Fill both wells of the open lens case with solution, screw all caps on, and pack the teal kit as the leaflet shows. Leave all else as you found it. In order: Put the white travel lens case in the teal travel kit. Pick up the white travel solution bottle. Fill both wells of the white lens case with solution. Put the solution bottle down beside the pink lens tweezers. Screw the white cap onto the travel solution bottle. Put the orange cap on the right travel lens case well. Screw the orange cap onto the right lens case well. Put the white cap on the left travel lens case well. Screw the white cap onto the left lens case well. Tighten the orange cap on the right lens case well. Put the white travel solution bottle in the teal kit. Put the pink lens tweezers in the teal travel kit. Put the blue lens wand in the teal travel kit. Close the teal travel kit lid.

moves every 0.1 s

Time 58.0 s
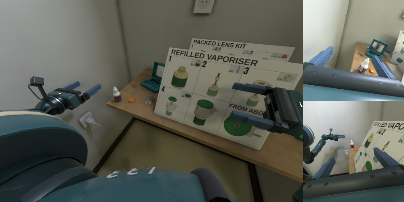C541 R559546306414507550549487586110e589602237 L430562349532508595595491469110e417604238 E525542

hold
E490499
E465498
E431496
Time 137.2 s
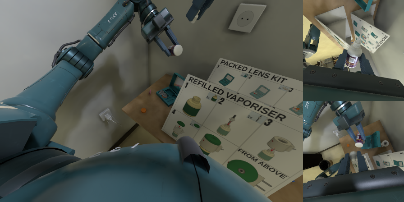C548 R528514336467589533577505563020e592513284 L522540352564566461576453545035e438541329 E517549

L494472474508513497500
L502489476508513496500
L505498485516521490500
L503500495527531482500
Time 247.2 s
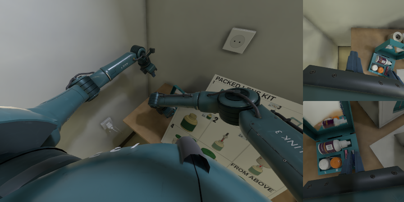C548 R533636347550582529552499414009e560554294 L505604399539587532563500423000e437565323 E517549

hold
hold
R500500500500500500505
hold
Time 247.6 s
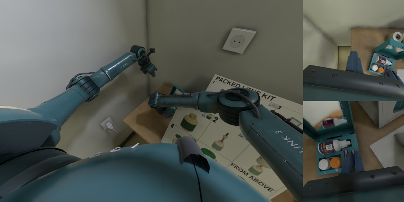C548 R533636347550582529552499414009e560554294 L505604399539587532563500423000e437565323 E517549

hold
hold
hold
hold
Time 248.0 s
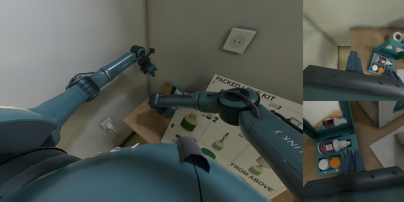C548 R533636347550582529552499414014e560554294 L505604399539587532563500423000e437565323 E517549

hold
hold
hold
R500488500
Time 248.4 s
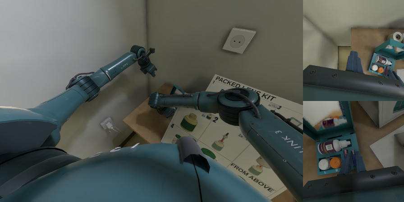C548 R533636347550582529552499414014e560554294 L505604399539587532563500423000e437565323 E517549

R500475500
R499467501501501500500
R497464503503502501540
R495457511505506501540
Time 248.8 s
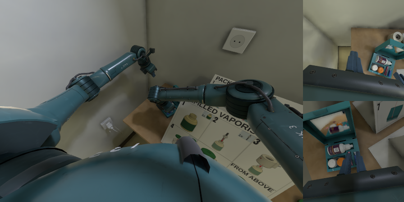C548 R532623348549582530550501414018e563547295 L505604399539587532563500423000e437565323 E517549

R493451518507510500540e489475503
R493448521507513500540
R495447521507513501534
R502446515504509501500
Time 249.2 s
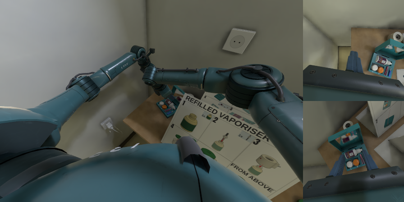C548 R530605355553579530537509408050e558537296 L505605399539587532563500423000e437565323 E517549

R509446507500505501500 L501498499
R517448497496500501500e519467497 L506491496500501500500
R522451488494495502500 L513484492
R528455482492491502500 L526482485501502499500
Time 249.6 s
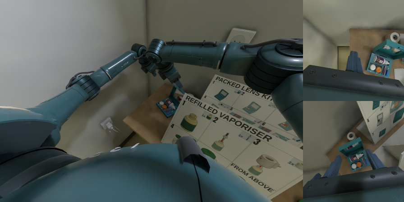C548 R536580356552581526534508406070e566524295 L507601397539587531563500422000e438564324 E517549

R533460477491488502500 L538484480501503499500
R536466474491486502500 L545490479501504499500
R538470472492486502500 L547496479500504499500
R540475470494485501500e552483471 L546503480500503499500
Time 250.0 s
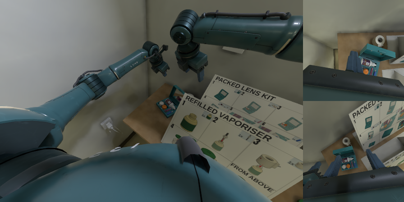C548 R550564345544586525551499414070e587514287 L525597389542586530559500419000e446563325 E517549

R542480469496484501500 L546508481501503499500
R545487469498485501500 L545514483501503499500
R543494472501487501500 L544521486501503499500
R528498483501492500500 L539529491501503499500
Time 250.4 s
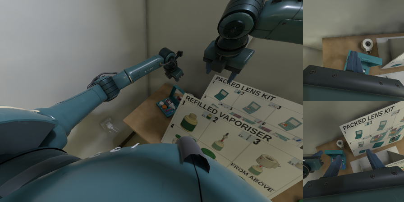C548 R568558332537587532569498427070e609512271 L544602382544585529555500417000e459565323 E517549

R510500494 L533535495501503499500
L522533500500503499500
L513527502500502499500
R500501500500500500500 L506515502501501499500
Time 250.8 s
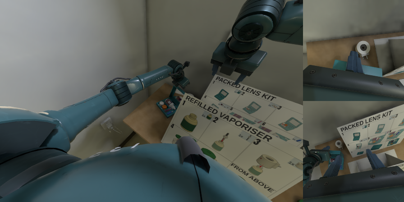C548 R571557331536587533571498429070e612512269 L554614381546584528552500415000e470567319 E517549

hold
hold
L499500500
L499500499
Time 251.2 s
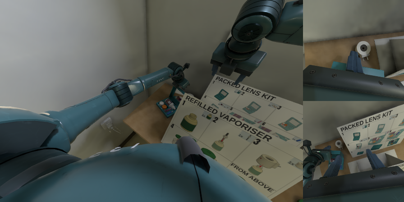C548 R571558331536587534571498429070e612512269 L555617381547584528552500414000e470567319 E517549

L493497495
L484494491
L476492487e467513501
L472492484
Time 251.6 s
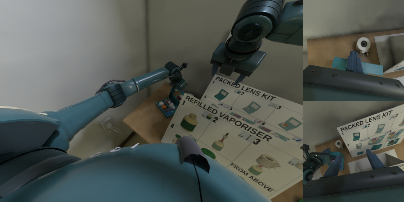C548 R571558331536587534571498429070e612512269 L551615378547584529552501414000e461571320 E517549

L468497480
L464502478
R500500500 L463509478
L465514479
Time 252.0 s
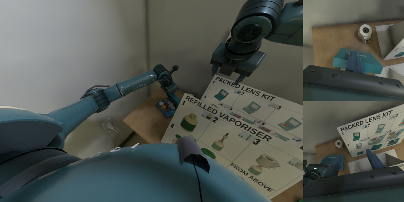C548 R571558331536587534571498429070e612512269 L535615369546584529552501414000e443576318 E517549

L470518482
L475522485
L480523488
L485522491
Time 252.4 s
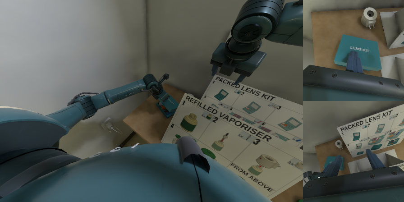C548 R571558331536587534571498429070e612512269 L524623362546584529552501414000e431581313 E517549

L490519494
L494517496
L496513498
L498508499
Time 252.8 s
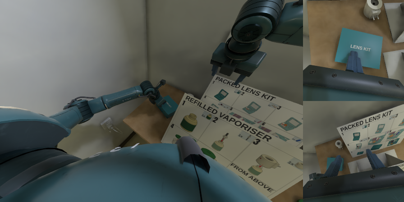C548 R571558331536587534571498429070e612512269 L521630360546584528552500414000e428583310 E517549

L499504500
hold
hold
L499491500
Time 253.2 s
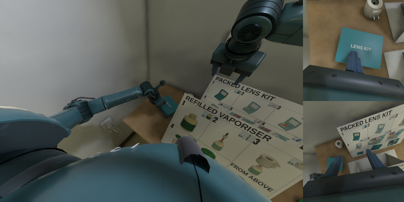C548 R571558331536587534571498429070e612512269 L520630360547584529552501414000e428583310 E517549

L498479499499500500540
L498471496500500500540
L495472490500500500540
L487469481500500500540
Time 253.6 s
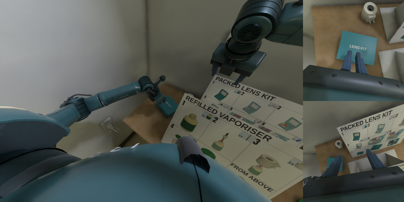C548 R571558331536587534571498429070e612512269 L519620358547584528552500414017e425580312 E517549

L481467472500500500540
L476470464500500500540
L475475461499500500540
L478484465499500500536
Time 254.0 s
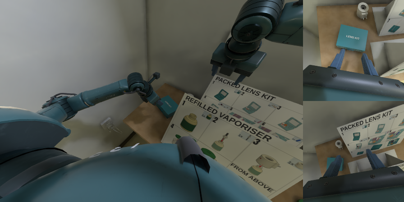C548 R571558331536587534571498429070e612512269 L510607344547584529552500414053e413576309 E517549

L483491473
L490497485
hold
hold
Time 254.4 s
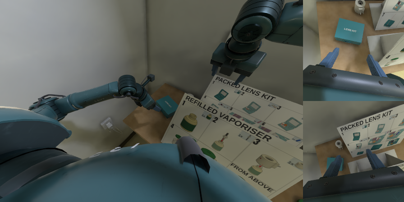C548 R571558331536587534571498429070e612512269 L505605337547584529552500414080e408575306 E517549

hold
hold
hold
hold
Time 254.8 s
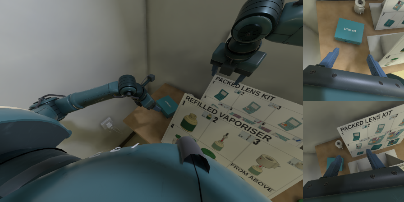C548 R571558331536587534571498429070e612512269 L505605337547584528552500414080e408575306 E517549

hold
hold
hold
hold
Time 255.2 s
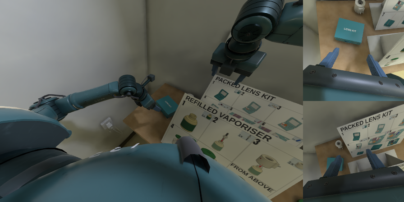C548 R571558331536587534571498429070e612512269 L505605337547584528552500414080e408575306 E517549

hold
hold
hold
hold
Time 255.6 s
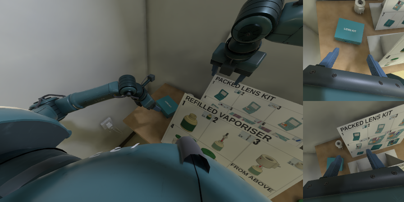C548 R571558331536587534571498429070e612512269 L505605337547584528552500414080e408575306 E517549

hold
hold
hold
hold
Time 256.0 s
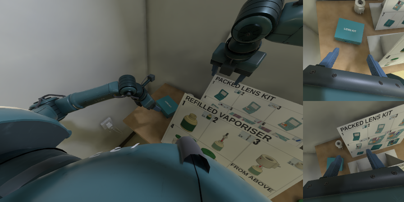C548 R571558331536587534571498429070e612512269 L505605337547584528552500414080e408575306 E517549

done
